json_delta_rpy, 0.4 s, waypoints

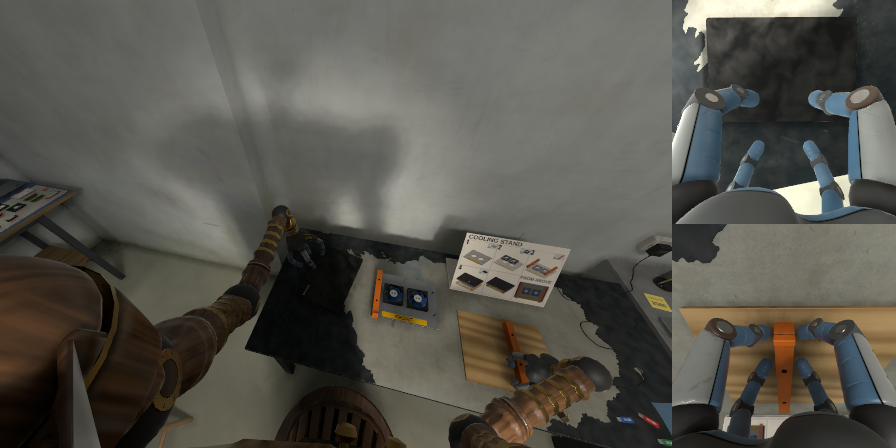R 429 -636 33, 14 0 -99, 70 71 10, 60, tips 0 -40 179, 40 0 179, 0 40 179, -40 0 179. L 703 285 113, -9 -41 -91, -82 -48 30, 100, tips 0 60 179, 59 0 179, 0 -59 179, -59 0 179. Base. Camera 114 17 1051, 66 16 -73, 23 -97 0

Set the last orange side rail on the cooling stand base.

{"right": {"position": {"x": 0.0, "y": 0.1, "z": 0.3}, "rotation": {"roll": -0.1, "pitch": 0.0, "yaw": 0.0}, "grip": 0.25, "thumb": {"thumb_x": 0.0, "thumb_y": 5.0, "thumb_z": 0.0}, "index": {"index_x": -5.0, "index_y": 0.0, "index_z": 0.0}, "middle": {"middle_x": 0.0, "middle_y": -5.0, "middle_z": 0.0}, "ring": {"ring_x": 5.0, "ring_y": 0.0, "ring_z": 0.0}}, "left": {"position": {"x": 0.1, "y": -0.1, "z": 0.0}, "thumb": {"thumb_x": 0.0, "thumb_y": 0.0, "thumb_z": 0.1}, "index": {"index_x": 0.3, "index_y": 0.0, "index_z": 0.1}, "middle": {"middle_x": 0.0, "middle_y": -0.4, "middle_z": 0.1}, "ring": {"ring_x": -0.3, "ring_y": 0.0, "ring_z": 0.1}}}
